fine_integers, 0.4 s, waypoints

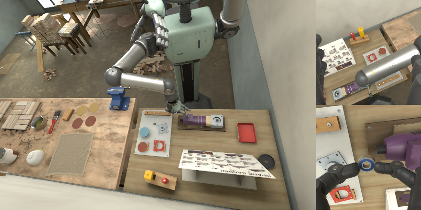R 421 -139 126, 0 3 -100, 21 98 3, 19, tips 0 -21 129, 23 86 142, 0 15 131, -23 81 144. L 390 -187 707, 69 -38 -61, -58 -80 -15, 126, tips 0 76 145, 23 -74 147, 0 -74 147, -23 -74 147. Base. Camera 901 -93 1087, -50 -15 -85, 5 98 -21
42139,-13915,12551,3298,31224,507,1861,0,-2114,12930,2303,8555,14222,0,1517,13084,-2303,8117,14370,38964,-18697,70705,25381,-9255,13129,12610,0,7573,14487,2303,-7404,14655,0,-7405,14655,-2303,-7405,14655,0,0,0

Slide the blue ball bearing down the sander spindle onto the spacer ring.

44922,-2817,12941,3735,31146,558,412,0,-1494,12628,2303,8881,14002,0,575,12616,-2303,7823,14468,38838,-18769,70719,25356,-9255,13144,12610,0,7574,14486,2303,-7404,14655,0,-7405,14655,-2303,-7405,14655,-7,-13,-3
